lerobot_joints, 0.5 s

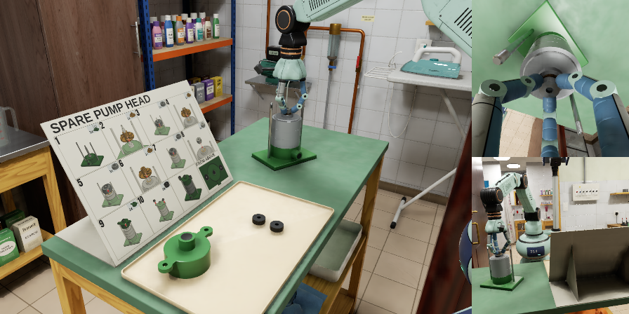R joints 19 39 67 3 65 75, 567 -201 963, -1 1 -100, -9 -100 0, 19, tips 0 -18 145, 15 8 145, -16 8 146. Torso joints 258. Base. Camera 147 805 1296, 46 -78 -42, -86 -51 1
{"j1.pos": 19.4, "j2.pos": 39.4, "j3.pos": 67.3, "j4.pos": 3.4, "j5.pos": 65.4, "j6.pos": 74.6, "grip.pos": 13, "thumb_x.pos": 0.0, "thumb_y.pos": -18.3, "thumb_z.pos": 145.4, "index_x.pos": 14.7, "index_y.pos": 7.6, "index_z.pos": 145.1, "middle_x.pos": -15.7, "middle_y.pos": 7.9, "middle_z.pos": 145.6, "t1.pos": 258.5, "forward.pos": 0.0, "left.pos": 0.0, "turn_left.pos": 0.0}

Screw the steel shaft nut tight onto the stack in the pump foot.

{"j1.pos": 19.4, "j2.pos": 39.4, "j3.pos": 67.5, "j4.pos": 3.1, "j5.pos": 65.0, "j6.pos": 142.5, "grip.pos": 3, "thumb_x.pos": 0.0, "thumb_y.pos": -7.3, "thumb_z.pos": 140.4, "index_x.pos": -0.2, "index_y.pos": 3.0, "index_z.pos": 137.6, "middle_x.pos": -3.5, "middle_y.pos": 0.8, "middle_z.pos": 139.2, "t1.pos": 258.5, "forward.pos": 0.0, "left.pos": 0.1, "turn_left.pos": 0.0}
